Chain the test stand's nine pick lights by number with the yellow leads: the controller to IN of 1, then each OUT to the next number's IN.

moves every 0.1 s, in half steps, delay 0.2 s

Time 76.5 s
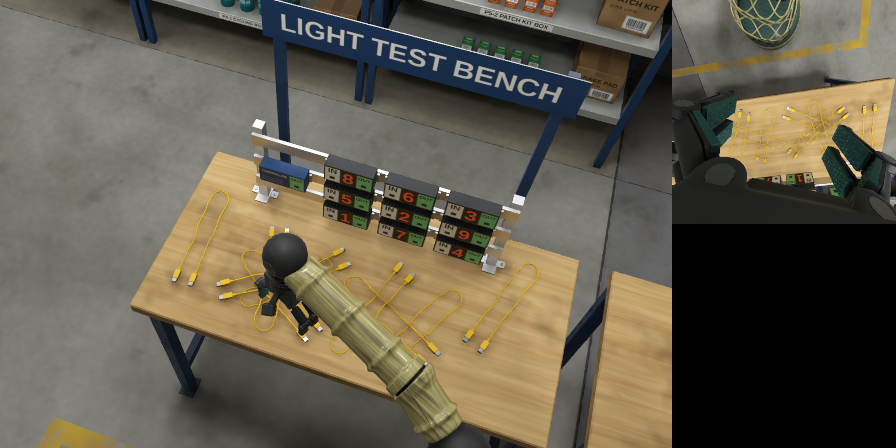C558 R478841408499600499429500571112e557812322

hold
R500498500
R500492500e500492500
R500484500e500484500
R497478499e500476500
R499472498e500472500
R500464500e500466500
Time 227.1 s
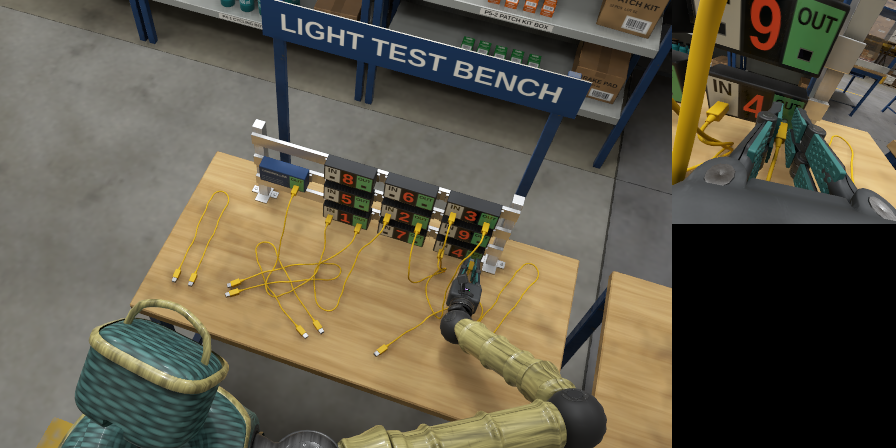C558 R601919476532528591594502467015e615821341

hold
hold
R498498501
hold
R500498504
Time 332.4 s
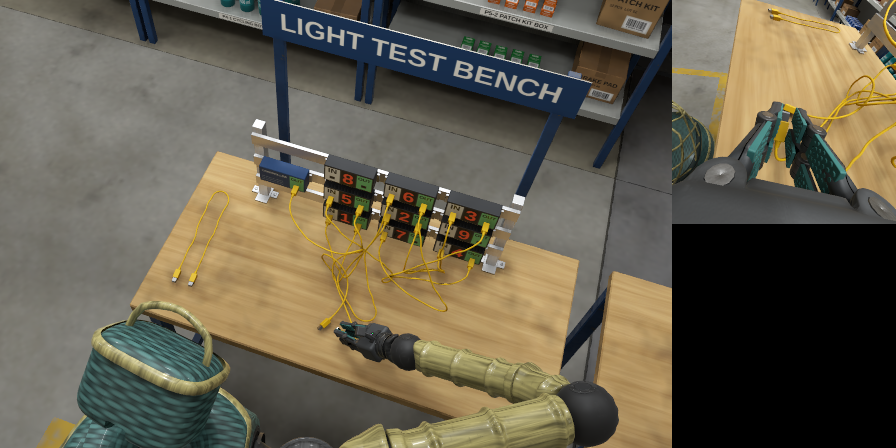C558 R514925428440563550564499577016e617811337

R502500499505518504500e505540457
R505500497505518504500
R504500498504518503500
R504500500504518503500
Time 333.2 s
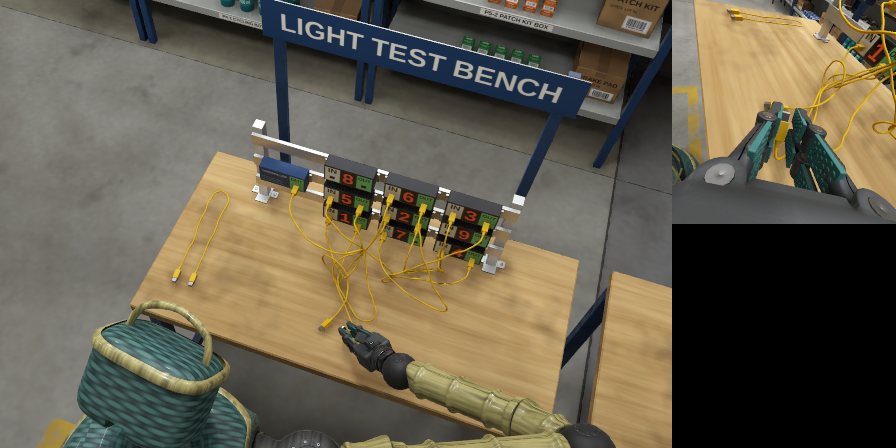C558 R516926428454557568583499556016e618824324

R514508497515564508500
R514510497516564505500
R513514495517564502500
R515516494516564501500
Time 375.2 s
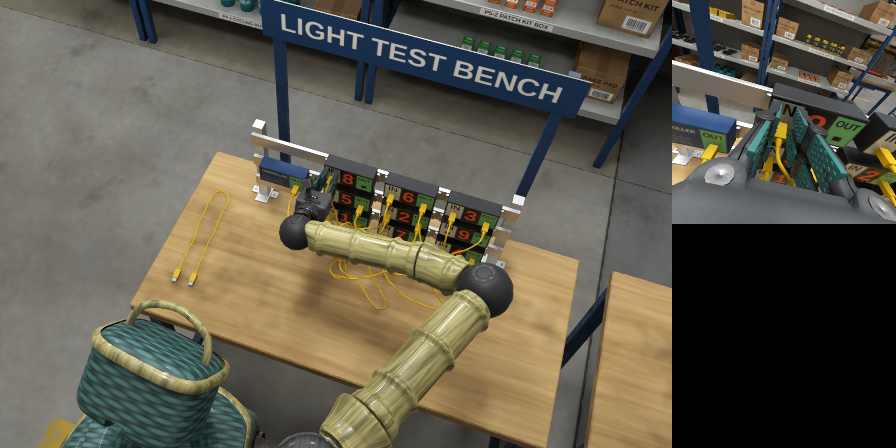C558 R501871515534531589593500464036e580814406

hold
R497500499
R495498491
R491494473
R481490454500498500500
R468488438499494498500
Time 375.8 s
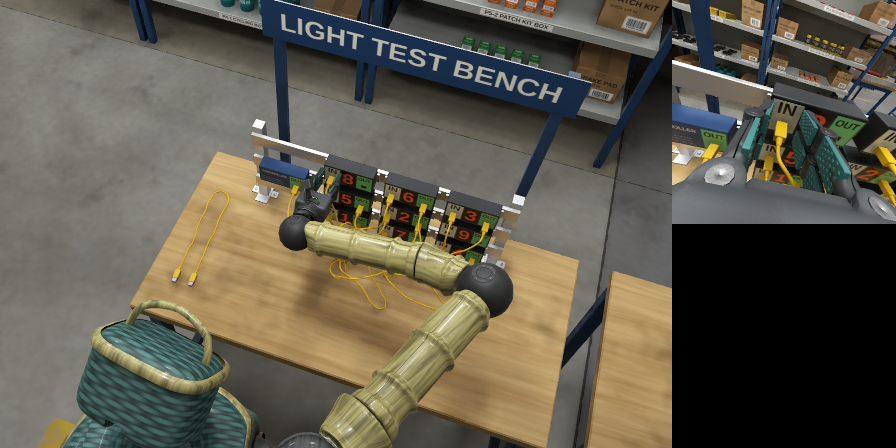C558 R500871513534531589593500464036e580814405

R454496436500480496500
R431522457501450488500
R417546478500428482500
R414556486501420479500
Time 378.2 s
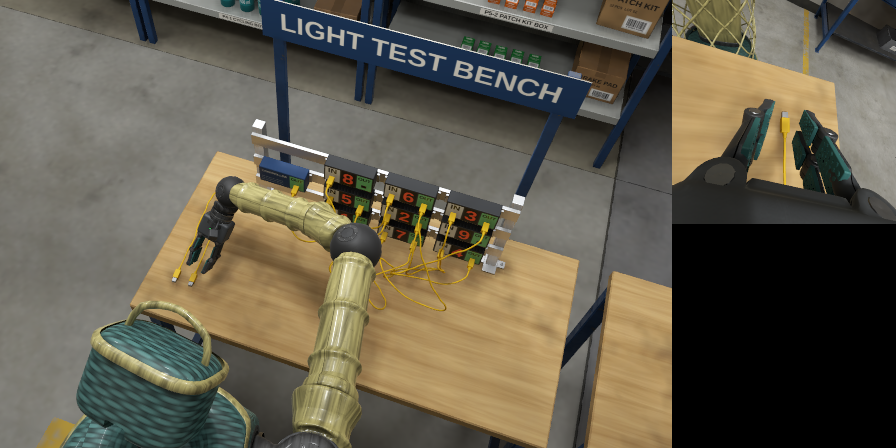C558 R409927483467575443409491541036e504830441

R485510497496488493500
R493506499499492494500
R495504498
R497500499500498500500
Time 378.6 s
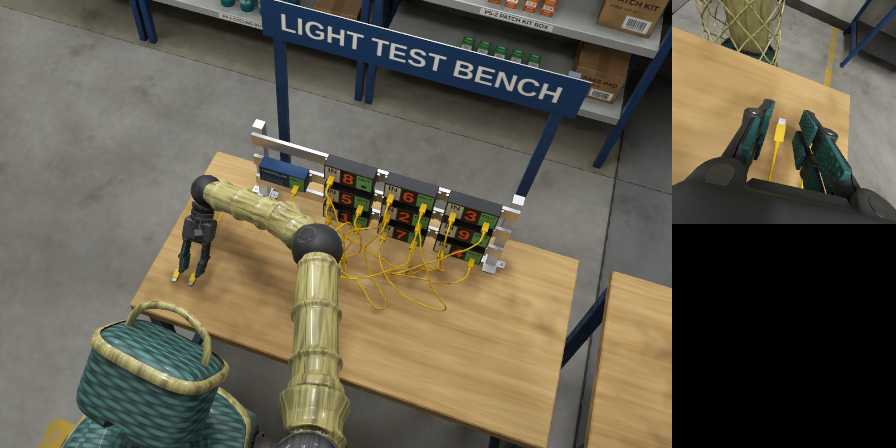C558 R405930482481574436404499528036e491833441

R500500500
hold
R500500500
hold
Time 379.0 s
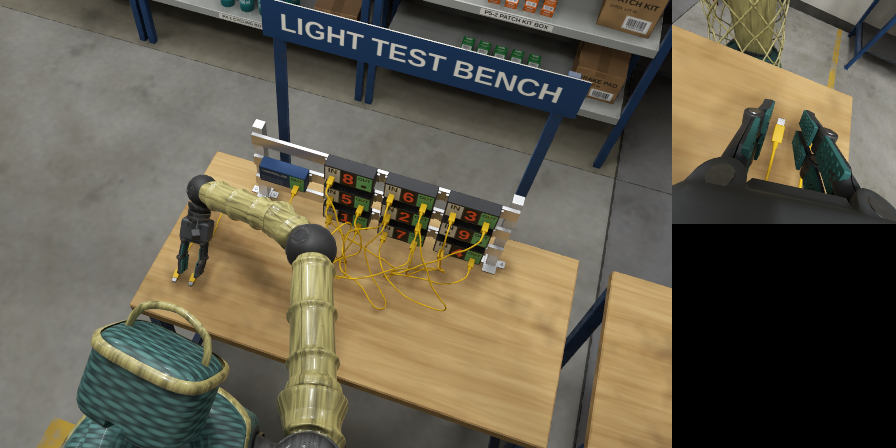C558 R405930481482574436404500526036e490833441

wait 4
R502500499
hold
hold
hold
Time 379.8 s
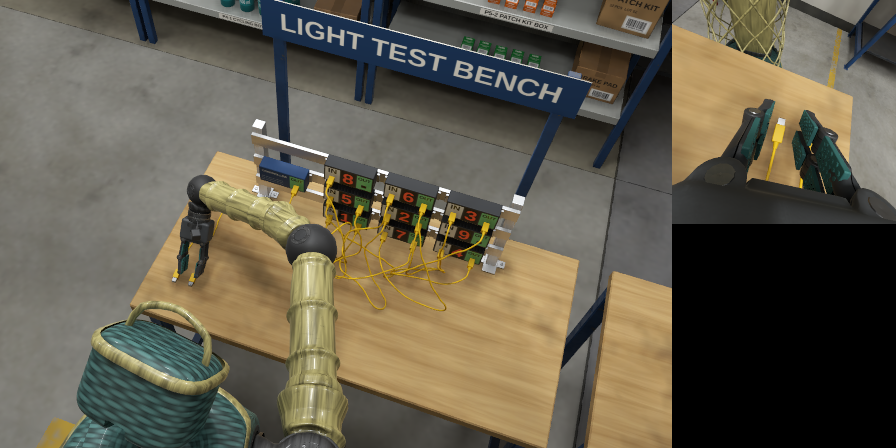C558 R405930481482574436404500526036e490833441

R499518498500500500489
R500536496
R500534496e491530496
R499522498
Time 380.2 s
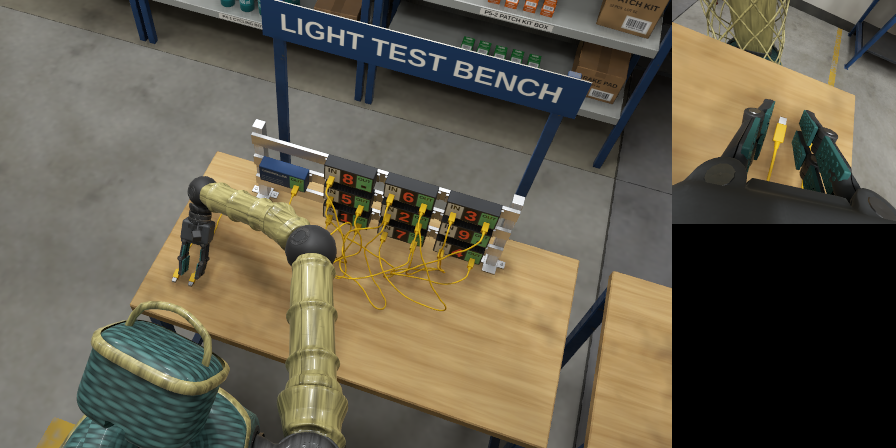C558 R405934481482574436404500527025e489835441

R499510498
R499506498
hold
hold
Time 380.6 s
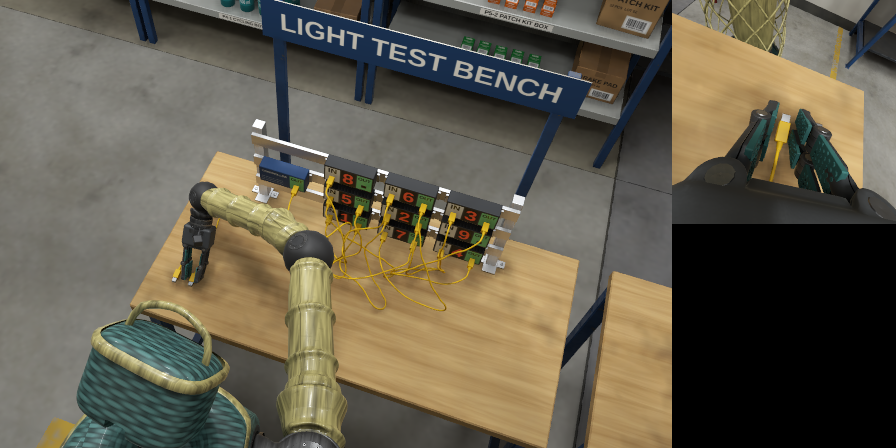C558 R405937481482574436404500526025e488838440

hold
R500498500500500500490
hold
hold
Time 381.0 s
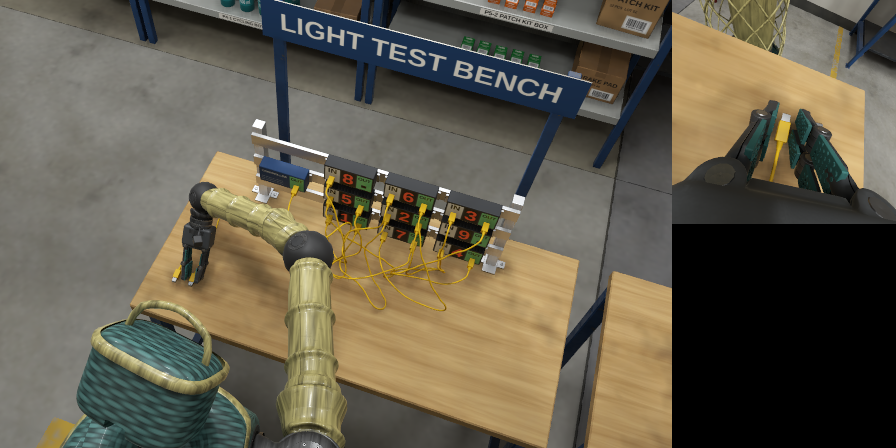C558 R405937481482574436404500526021e488838440

R499500498500500500497
hold
hold
R500500500500500500496
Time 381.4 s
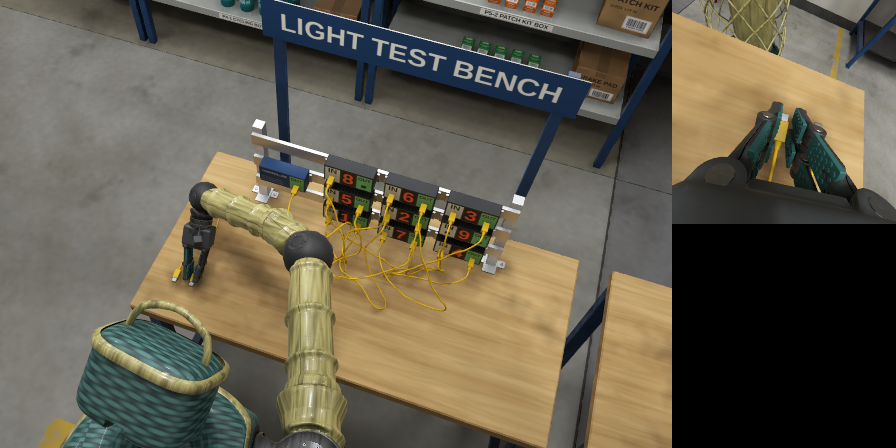C558 R405937481482574436404500526016e488838440

R500500500500500500509
hold
hold
hold
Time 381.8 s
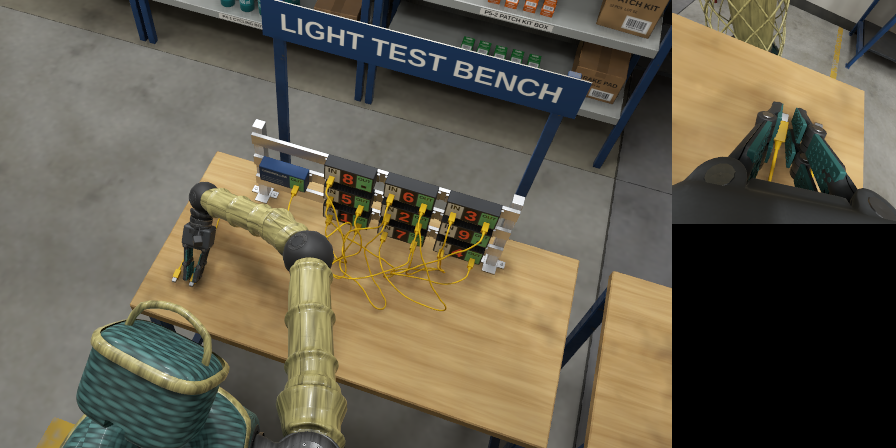C558 R405937481482574436404500526016e488838440

hold
R499474498500506500500
R501450497498516501500
R503452494493538504500
R505470488488560508500e614492490
R507480487488574511500e642502478
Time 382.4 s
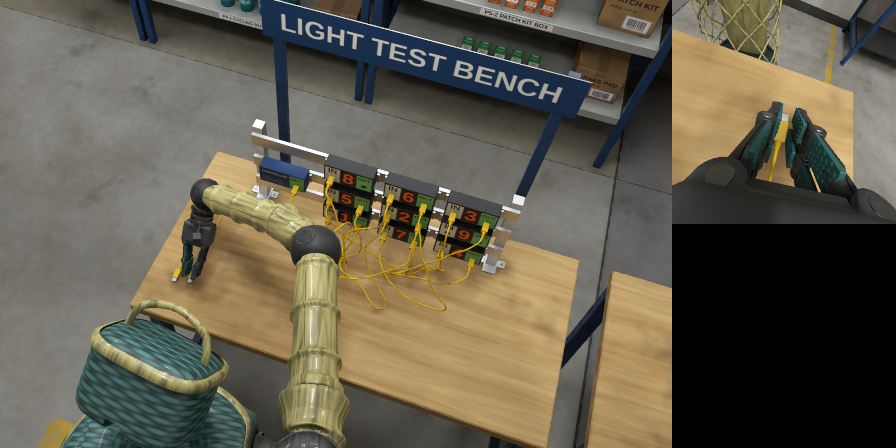C558 R405930480473573438408500540016e497832441

R509480486489582513500e653502468
R508482485489584514500
R506486486491584518500
R507492487493582517500
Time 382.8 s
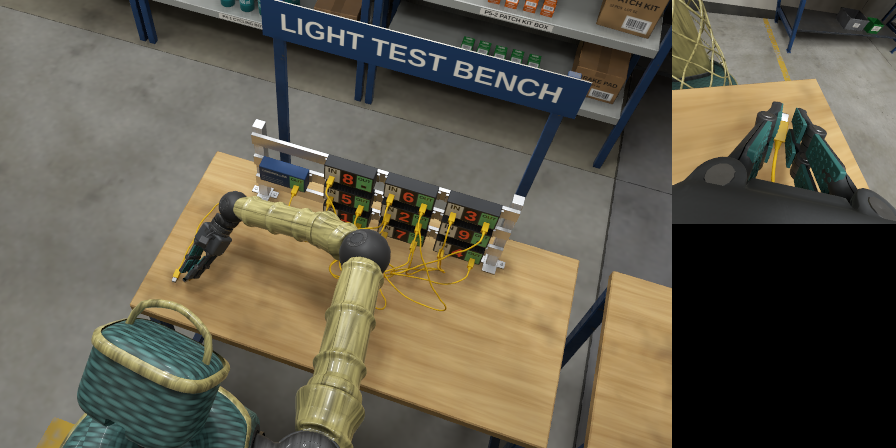C558 R406926477436565460446499584016e527832435

R510496488495578516500e601510455
R508498489499572516500e580512459
R507500487501570515500
R505502488501568515500
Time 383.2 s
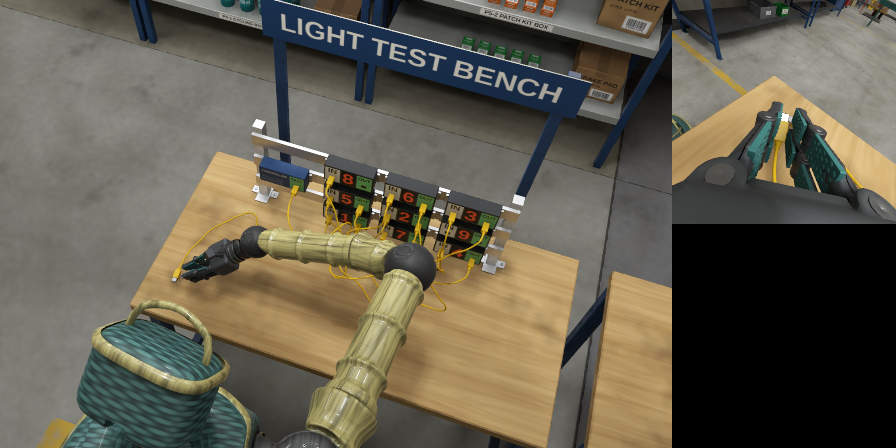C558 R407926474417556502502499600016e548833426

R508508489503566514500e511502494
R509508491506564512500e505526493
R512512489507566510500e495552491
R512516489507568510500e484574490
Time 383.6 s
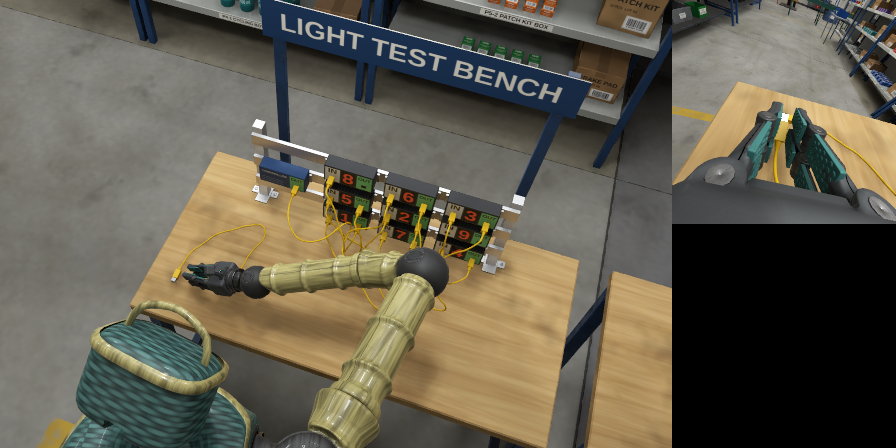C558 R409927472424548543549499587016e552833425

R511518487509570509500
R512518489511570508500
R509524495511560508500
R499534512514540509500
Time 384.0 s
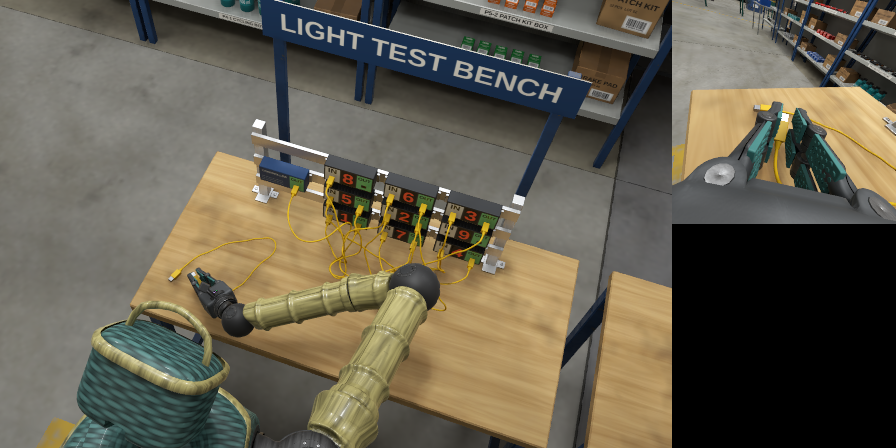C558 R412930470452540578585500552016e546851422

R492538529514522506500
R488534533
R488524529
R492514520
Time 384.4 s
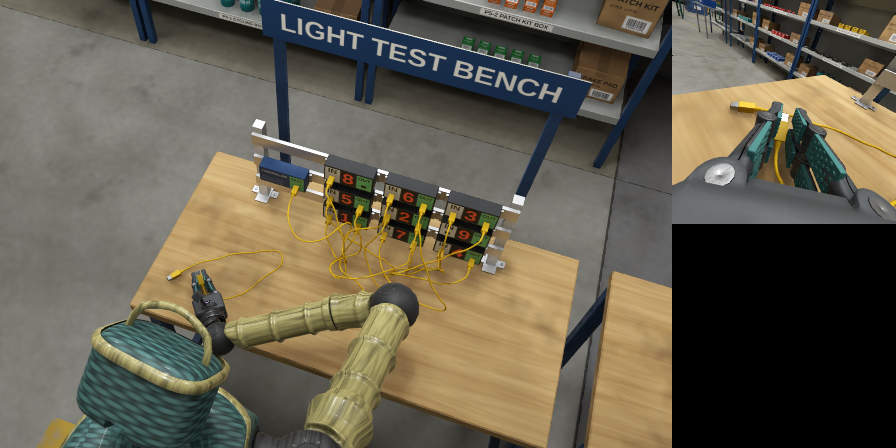C558 R410937475467531589594500535016e537865420

R496510509
R499508503
hold
R500506500
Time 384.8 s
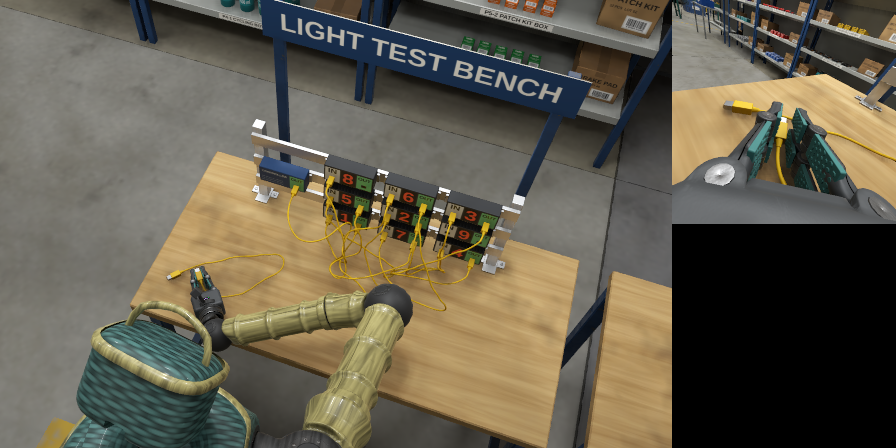C558 R409939478467531589594500535016e536866421

hold
hold
R500504500500500500490
hold
hold
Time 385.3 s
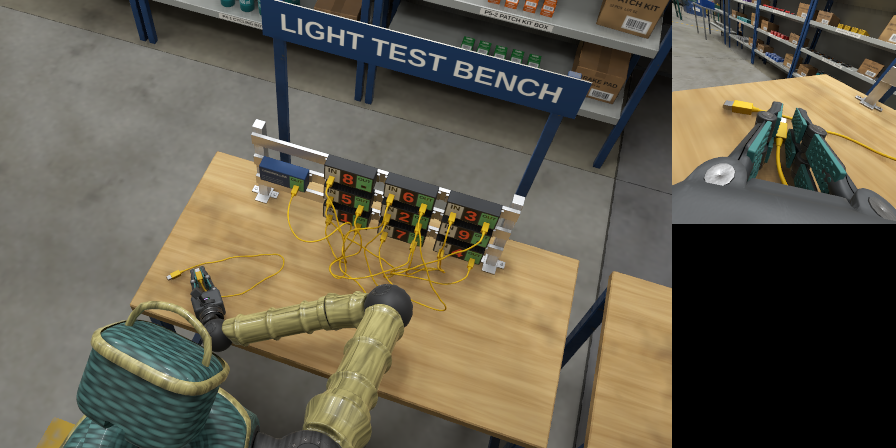C558 R409939478467531589594500535016e536866420

hold
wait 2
R500492500
R502468499
R513442500497504499500
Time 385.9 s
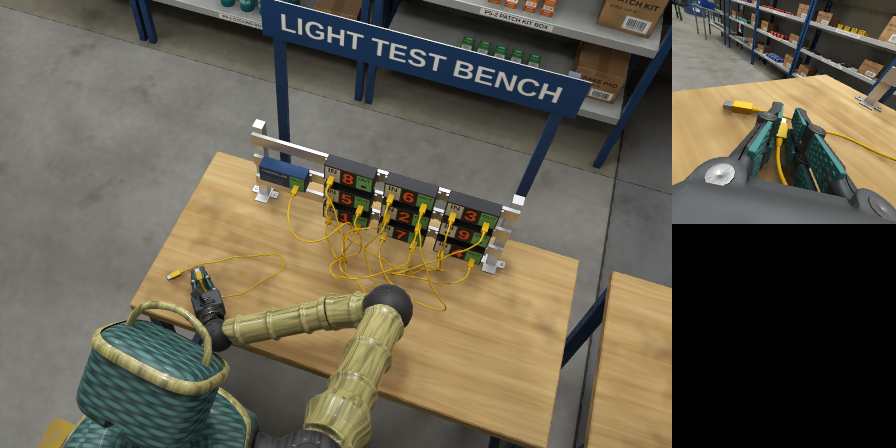C558 R409939478467531589594500535015e536866421

R541430501497508499500
R564426501500512500500
R581420503503516501500
R587420502500518500500
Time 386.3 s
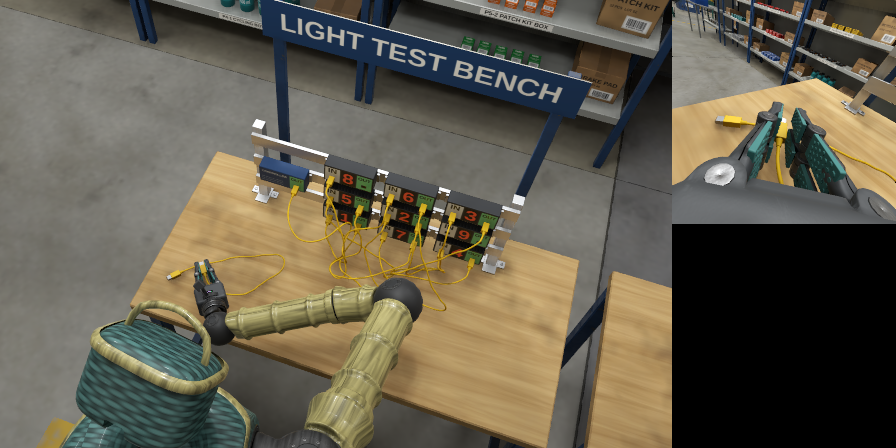C558 R418925478472532590596500530015e544857421

R589420503500518500500
R589422503500520500500
R592426504500520500500
R597430504499520498500
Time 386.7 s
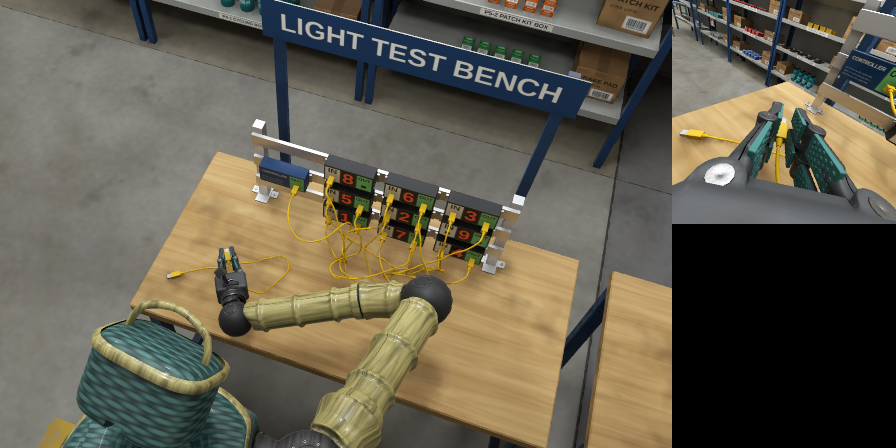C558 R437907478484532593599500517015e559847416

R598432503499522498500
R601432504500522500500
R603438503500522500500
R606440504500522500500
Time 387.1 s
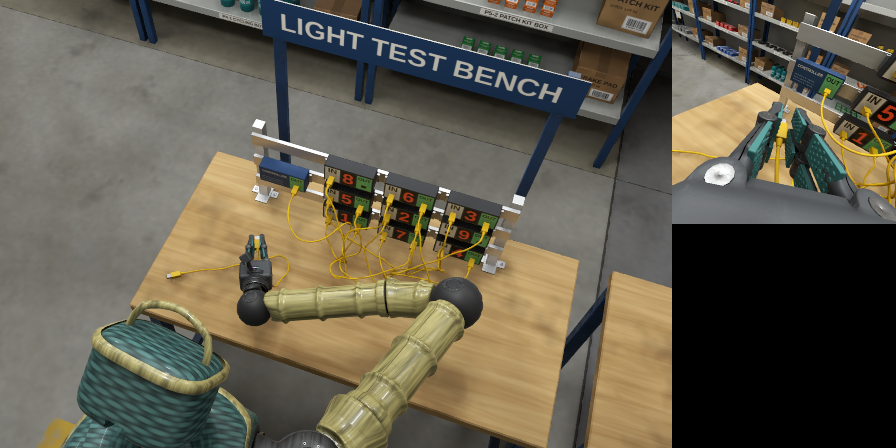C558 R459892479499533594600500501015e573836408

R607444503500522500500
R609450502499522498500
R610454504497524499500
R611460506498524501500
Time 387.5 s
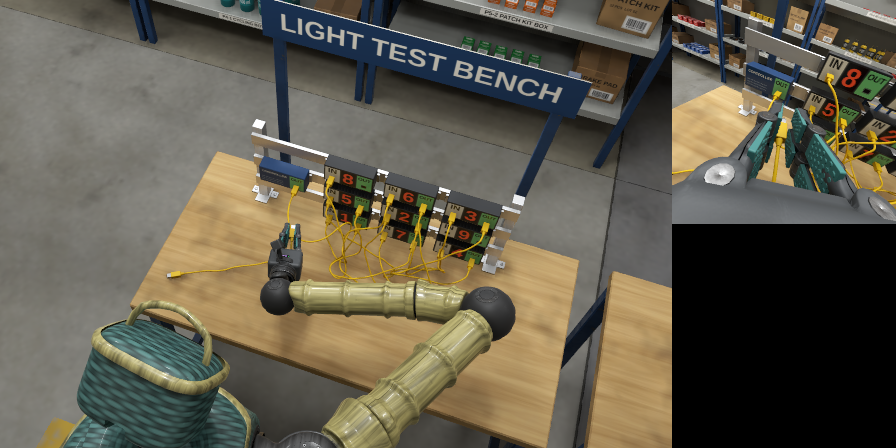C558 R483880480514534593599500486015e587827397

R612466507500524500500
R606472517500520500500
R585480539499516498500
R562488556499510498500
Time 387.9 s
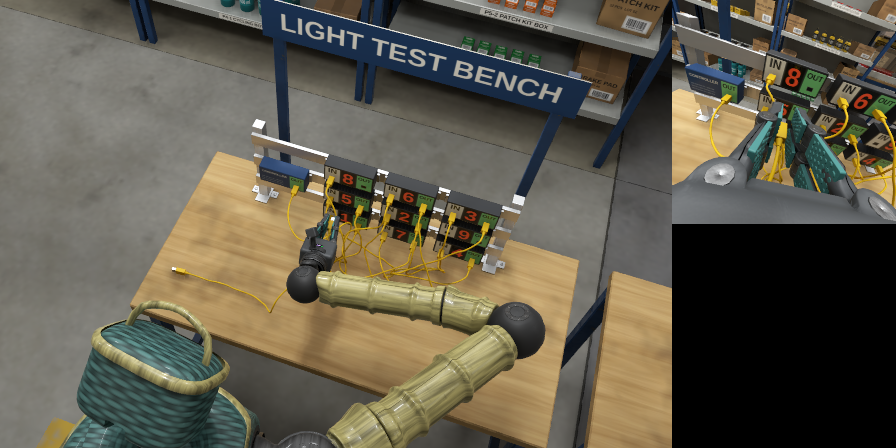C558 R507872482529535589595500469015e597821384

R539496563
R524498560
R514498545
R509498531500500500500
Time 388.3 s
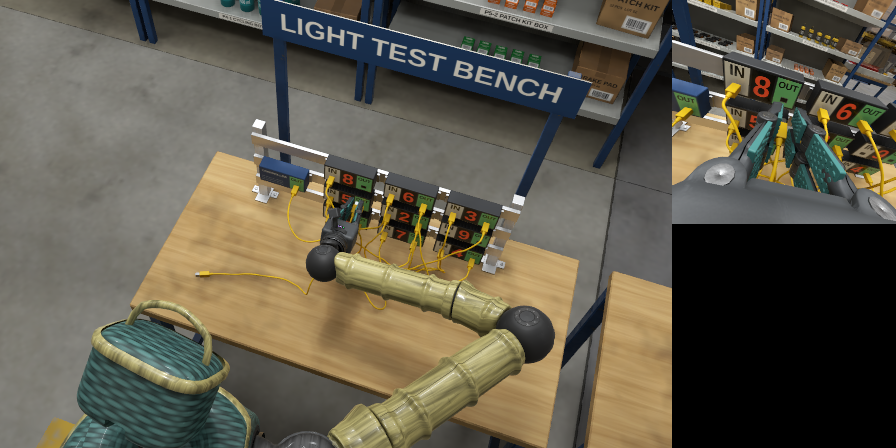C558 R518871495533535588594499465015e598818384

R506498520
R502498512
R499500507
R499500503
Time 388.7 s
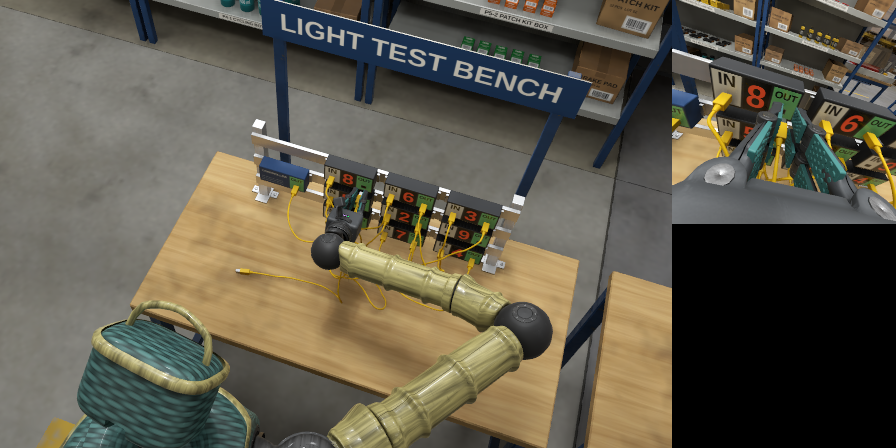C558 R520871500534535587593499464015e597817385

hold
hold
hold
hold
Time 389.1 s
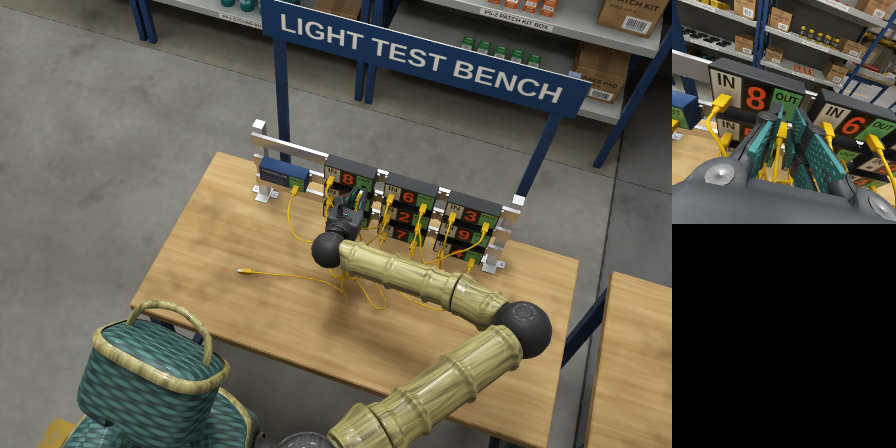C558 R520871501533535588594499465015e597818385

hold
hold
hold
hold
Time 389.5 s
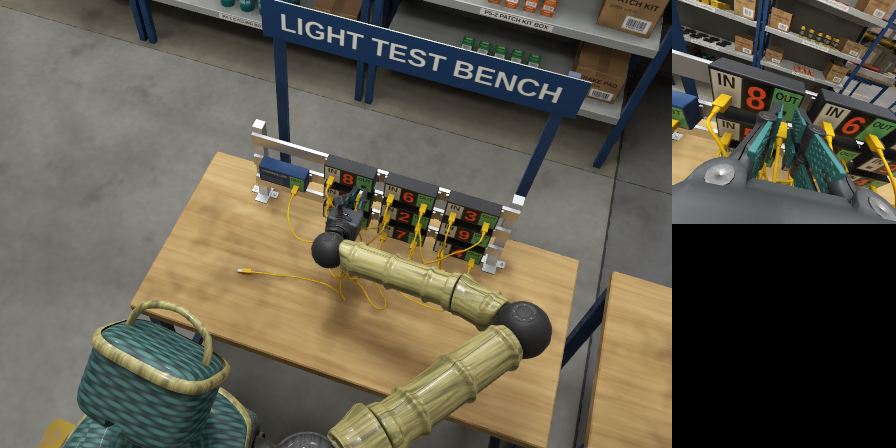C558 R520871501533535588594499465015e597818385

hold
R497500504e498510501
R499500507e500508500
R500500509
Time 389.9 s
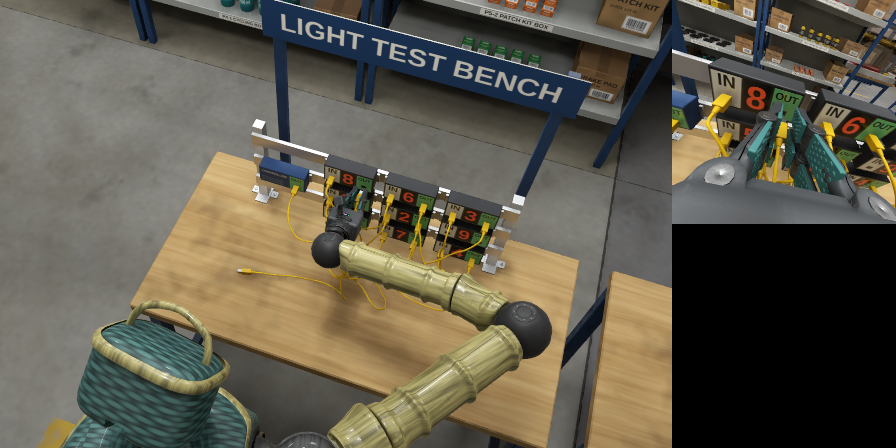C558 R520871501533535587594499465015e597818385

R501498511
R501498511501502502500
R500498509
R500498509
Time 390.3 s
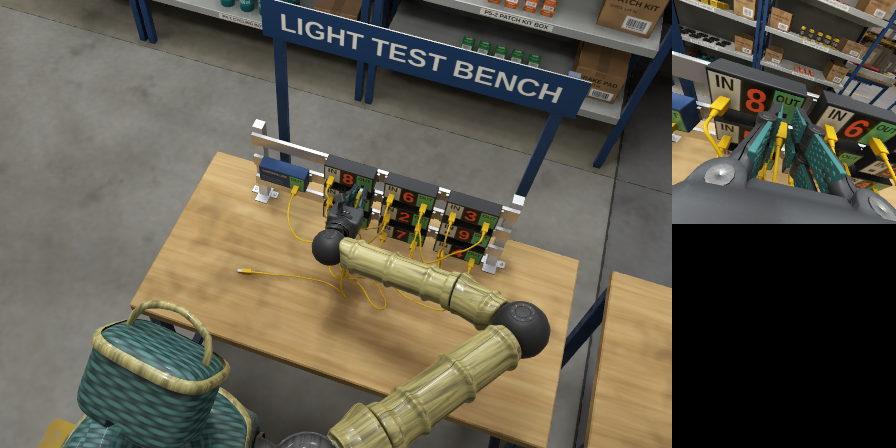C558 R520871503534535587593500464015e596819386

R503498510
R503500510
R503500510
R502500512
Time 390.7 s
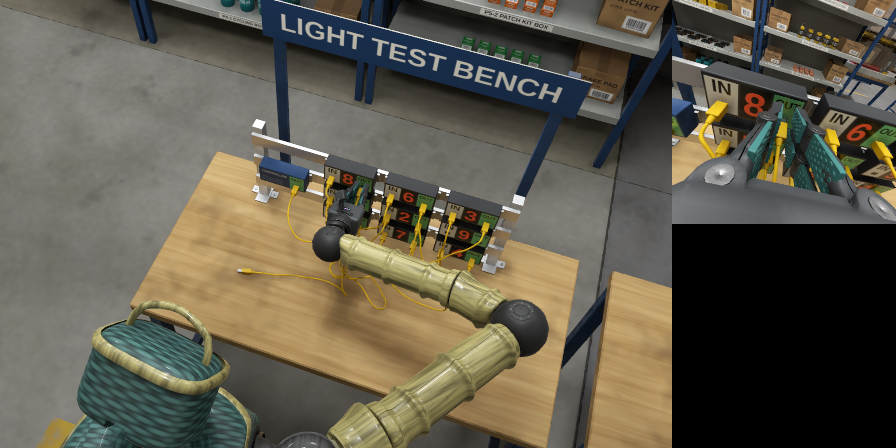C558 R521871505534535587593500464015e596819387

R503500514
R504500516
R504500516502498499500
R506500520
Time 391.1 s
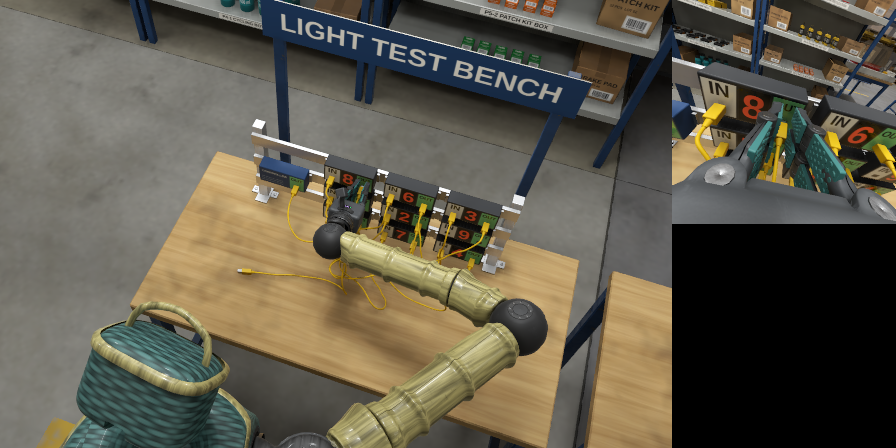C558 R521871507534536587593500463015e595818388

R507500523
R509500527
R508500529
R509500527
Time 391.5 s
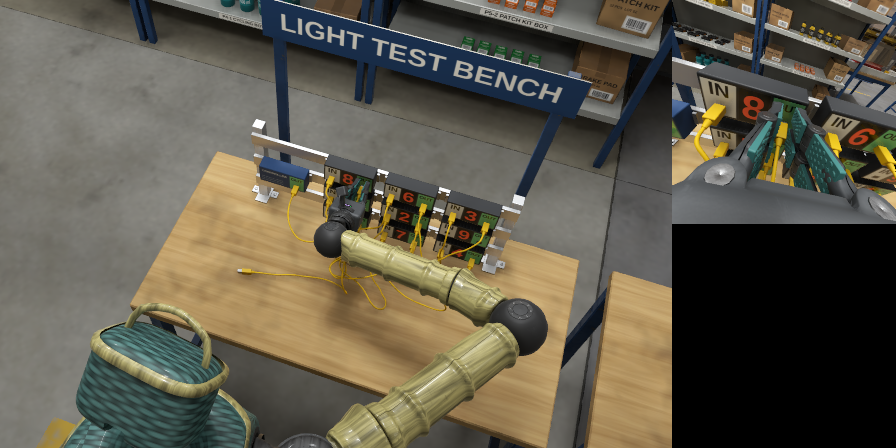C558 R521871507533537587593500464015e595818388

R507500519
R504500512
R502500508
R499500503
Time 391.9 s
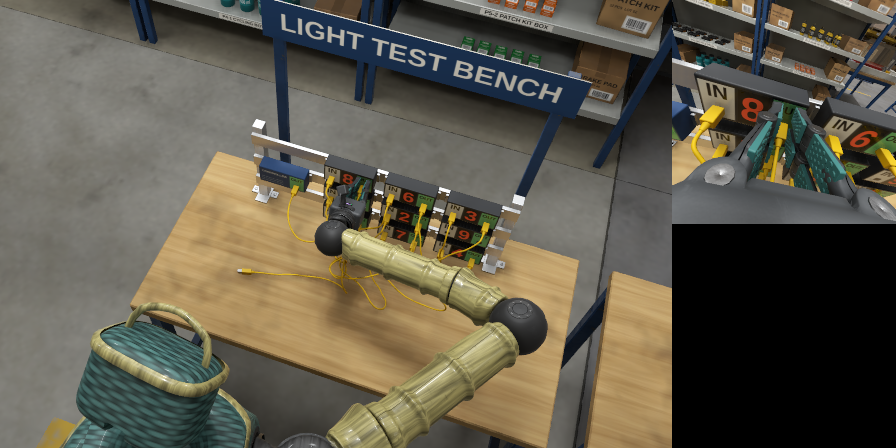C558 R522871508533536587593500464015e595818388

R499500498
R498498496
hold
hold
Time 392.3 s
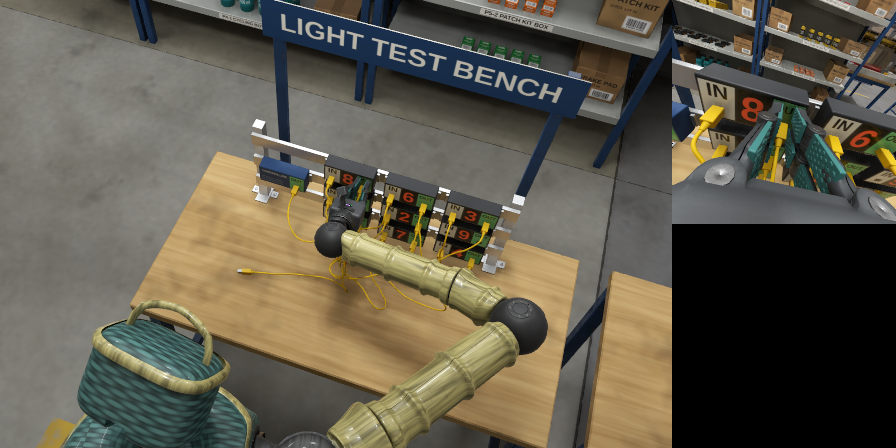C558 R522871508533535588593500464015e595818388

R496498497
R496498497500500500521
hold
hold
hold
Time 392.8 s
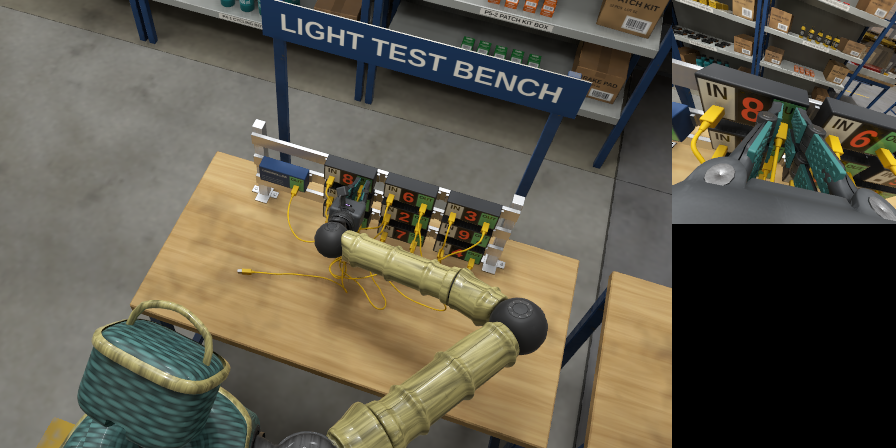C558 R521871508533535588593500464029e595818388

hold
R499500498
R497498495
R493496481
R485492463
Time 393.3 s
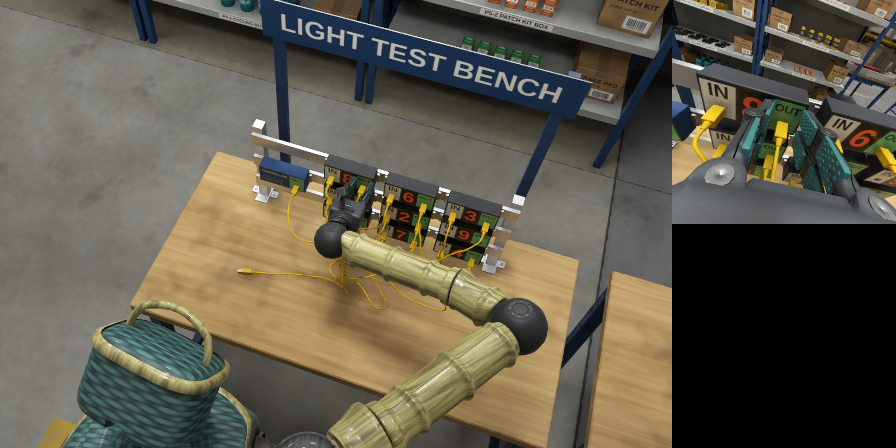C558 R521871507533535588593500464036e595818387

R475486443498498501500
R467482432492496502500
R459488442471486504500e514486479
R449498463447476507500e508474489
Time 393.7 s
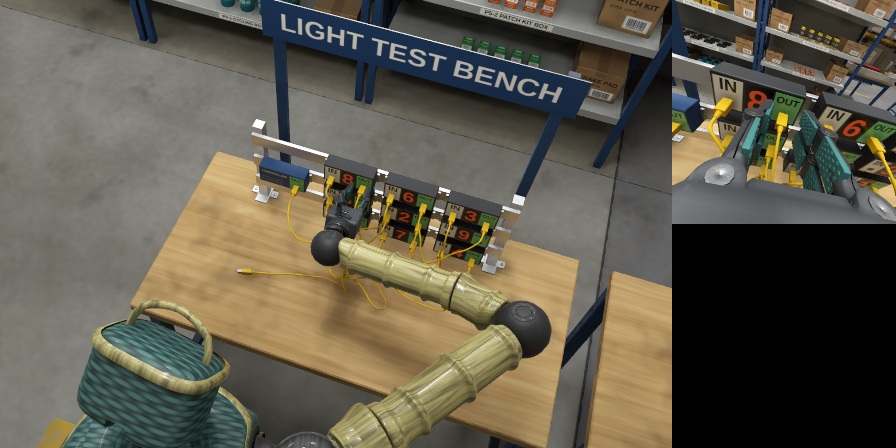C558 R517869498532536587594500465036e598816384

R443504473438470510500
R442504476438468512500
R437506474439462509500
R420514472440452506500e475466535
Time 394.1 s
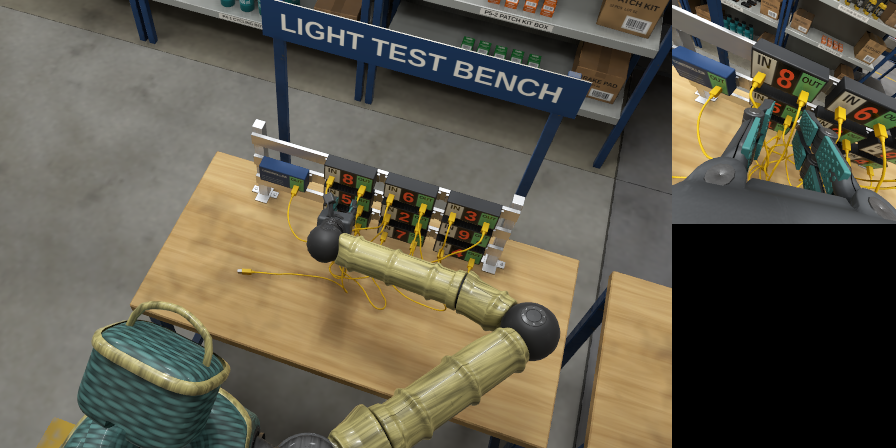C558 R507869489515568572599496484036e598809384

R404528471446440501500e465484550
R395544475462430497500e454498560
R393556481478428496500e453512558
R398568485487430497500e454530555
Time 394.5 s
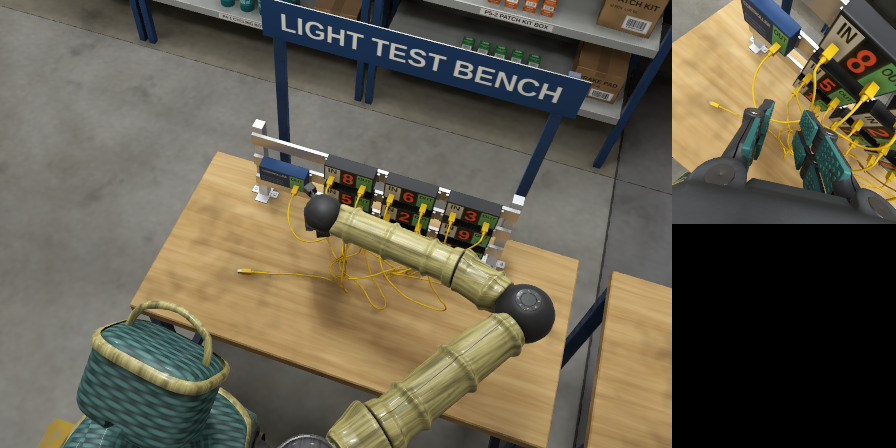C558 R489873482492591540597498524036e591804393

R403578491495430498500
R412582500501434502500
R417592505502438504500
R423596508502440504500e447560545
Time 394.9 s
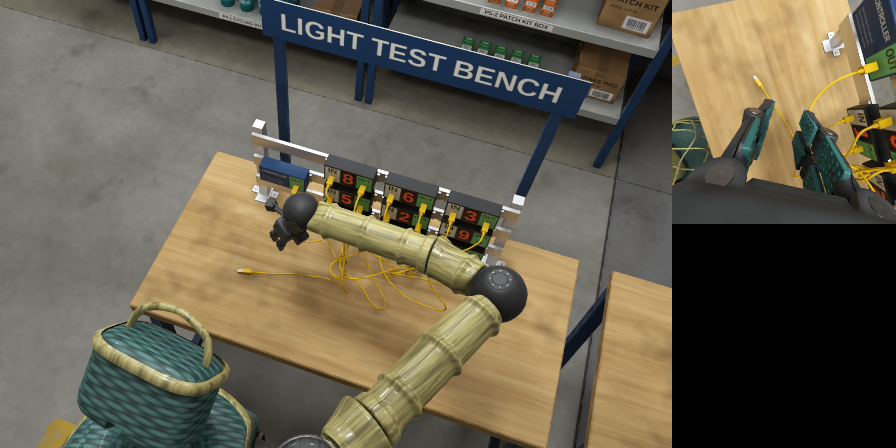C558 R467889480477594524572500570036e581811405

R431598511501444502500e445566542
R440596515500452500500
R449590515501458497500
R458578515501464497500
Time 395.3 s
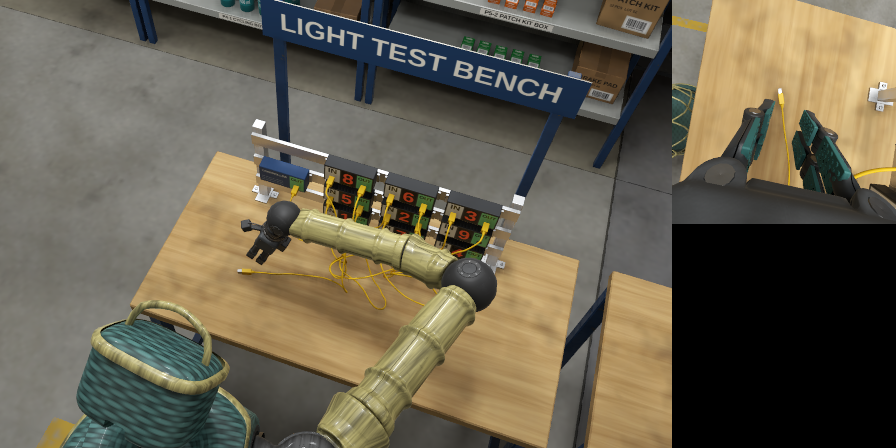C558 R452910482467594512535500594036e568824415

R465566511500472496500
R475548508500480496500
R483534506501484497500
R488522504500490500500
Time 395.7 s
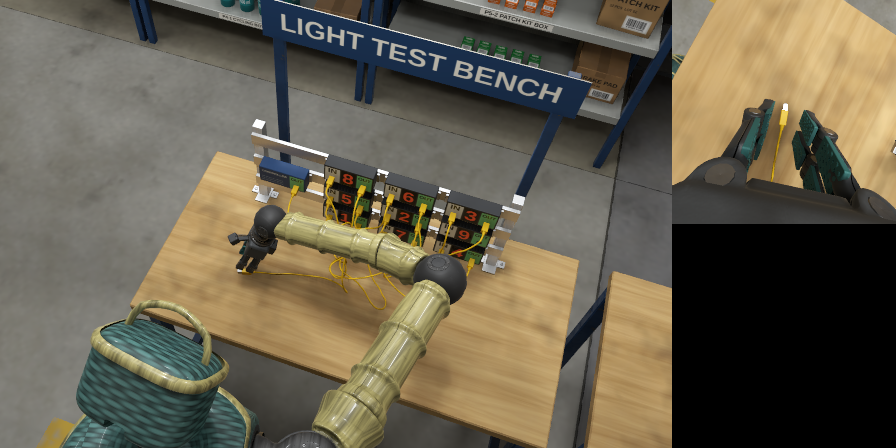C558 R443926484467594503511500599036e557831422

R492512502500494500500
R495506503
R496504502
hold
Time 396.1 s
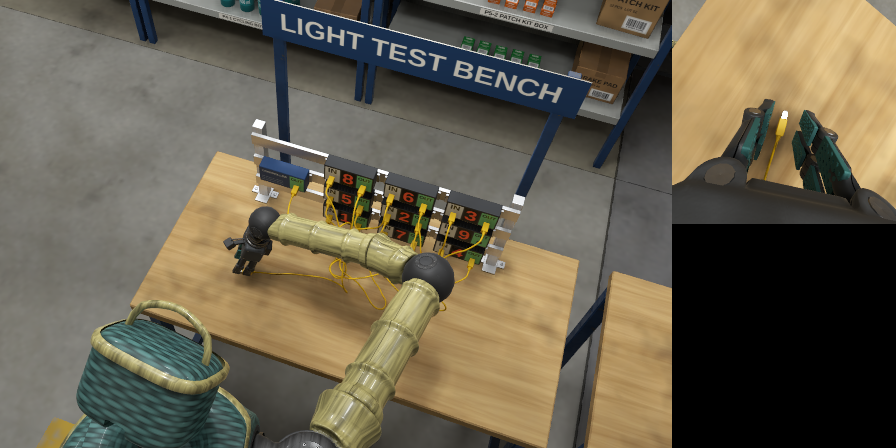C558 R441930485468595501504500600036e554833423

hold
hold
R500518500500500500489e497514499
R500536500500502500500e495524498
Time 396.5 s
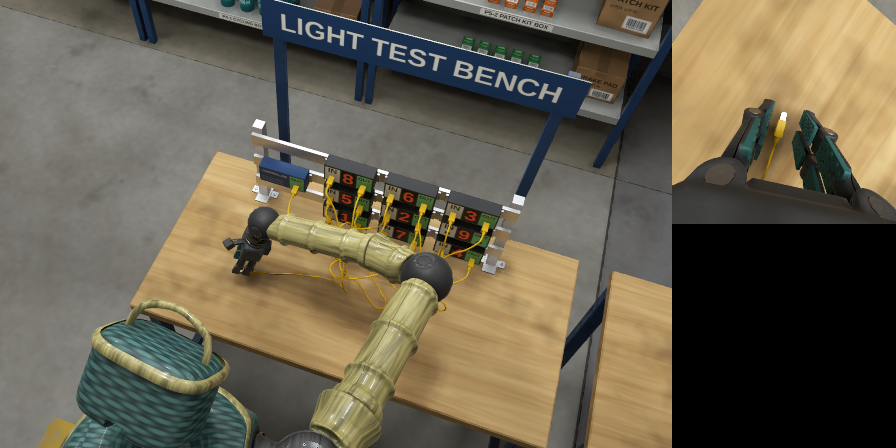C558 R440931486468595501504500600036e554834423

R499536498e495522498
R500520500e496510500
R500510500e499506498
R500504500e501506497
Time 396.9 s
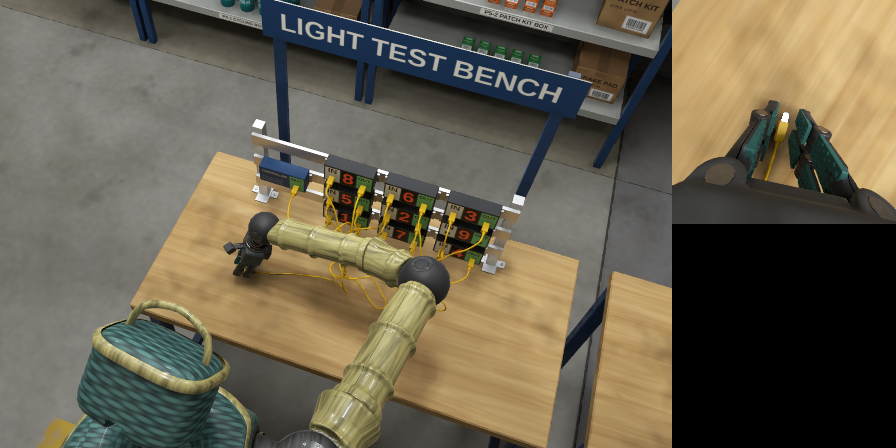C558 R440937485468595501504500600025e553838423

R500502500
hold
hold
hold
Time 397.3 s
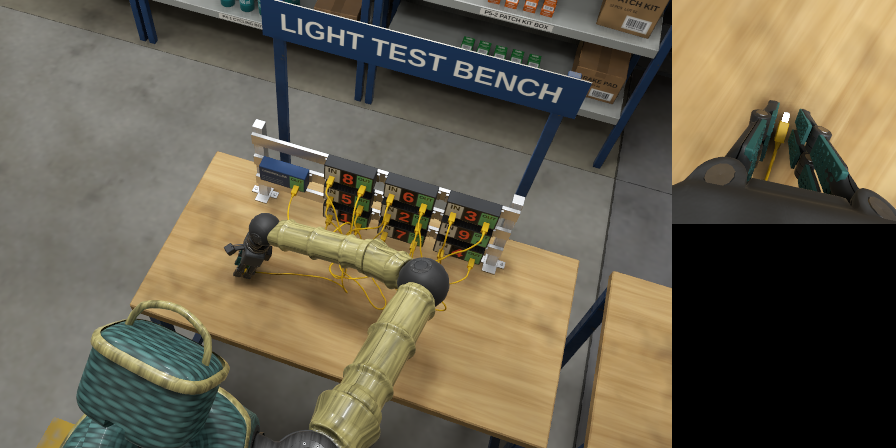C558 R441938486468595501504500600025e553839423

R500500500500500500487
R500500500
hold
hold
hold
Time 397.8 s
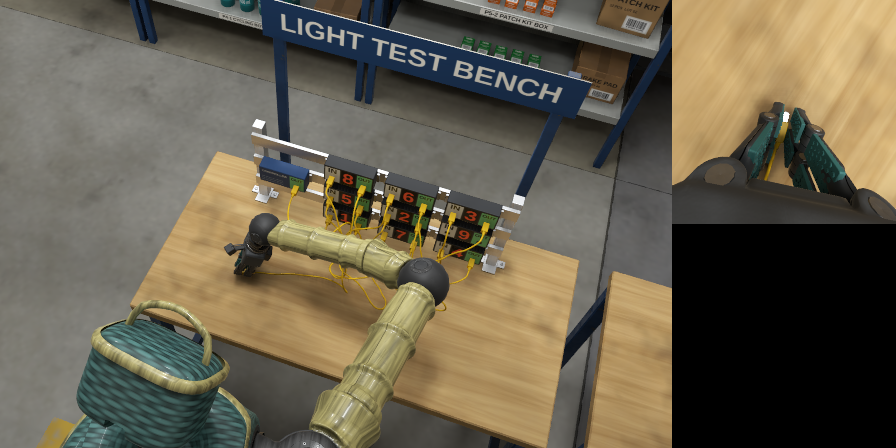C558 R441938486468595501504500600013e553839423

hold
R503472496500502500500
R508442494501504502500
R526426484502514508500
R543422471503524514500
R555416463505530518500
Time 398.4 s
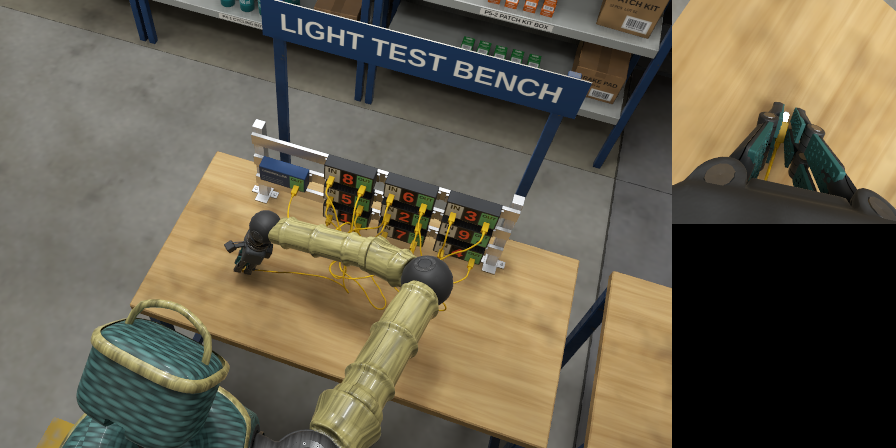C558 R442930485466594503507500600013e559833420

R560410460505532518500e600472424
R566412457506534520500
R571418454507538521500
R578428451510542524500
